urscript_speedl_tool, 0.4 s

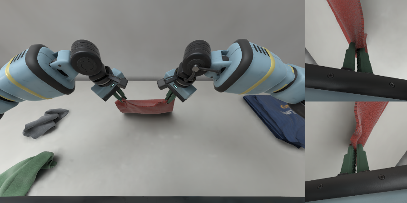R 70 317 323, -22 95 23, -64 -32 70, 5. L -132 316 328, 22 95 23, -64 32 -70, 6. Base. Head 0 46. Camera 1318, 0 72 70, 100 0 0

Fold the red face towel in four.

speedl(in_tool([0.054, -0.023, -0.127, -0.03, -0.01, 0.01]), a=5) # right
rq_move(247) # right
speedl(in_tool([0.056, 0.021, -0.127, 0.04, -0.01, -0.05]), a=5) # left
rq_move(238) # left
set_base([0.000, 0.000, 0.000])
set_head([0.00, 0.00])
